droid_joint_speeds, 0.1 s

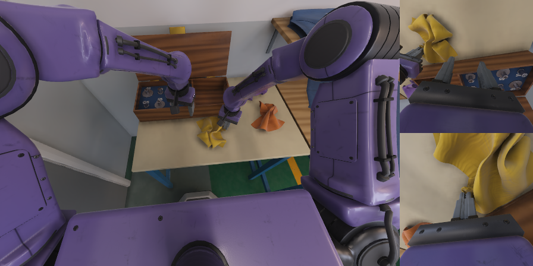R joints 133 1 11 104 -7 -35 61, 483 -181 14, 0 0 -100, 52 86 0, 2. L joints 151 -11 27 99 8 -53 26, 484 23 165, 9 -3 -100, 36 93 0, 55. Torso joints 699. Base. Head -6 60. Camera 116 -7 608, 50 -5 -87, -10 -100 0

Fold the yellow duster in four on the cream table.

[0.06, 0.05, 0.00, 0.05, -0.04, -0.02, -0.08, 0.98, -0.22, -0.09, 0.11, -0.05, -0.42, 0.41, 0.33, 0.45, 0.004, 0.000, 0.000, 0.00, 0.00, 0.00]
